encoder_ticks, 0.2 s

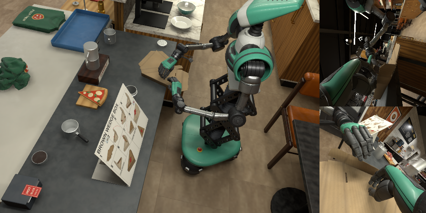R joints 18 23 -35 108 39 -54 -13, 461 5 899, 18 21 -96, 60 75 27, 6, tips 13 36 123, 21 58 126, 4 57 126, -12 58 122, -28 60 110. L joints -3 21 -1 100 110 -69 -124, 423 102 929, 58 -66 -48, 29 71 -64, 15, tips 14 -39 121, 21 -70 125, 4 -70 125, -12 -70 122, -27 -72 109. Torso joints 329. Base. Camera 481 1262 2096, -1 -64 -77, -99 -11 10
2258,2311,1650,3273,2496,1432,1899,6,13,36,123,21,58,126,4,57,126,-12,58,122,-28,60,110,2012,2282,2036,3180,3295,1263,634,15,14,-39,121,21,-70,125,4,-70,125,-12,-70,122,-27,-72,109,329,0,0,2048

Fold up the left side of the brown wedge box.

2248,2309,1644,3253,2498,1446,1890,30,21,12,127,21,57,125,4,57,125,-12,58,122,-28,60,110,2013,2291,2054,3164,3312,1243,629,22,20,-31,123,21,-69,126,4,-70,125,-12,-70,122,-27,-72,109,328,0,0,2048
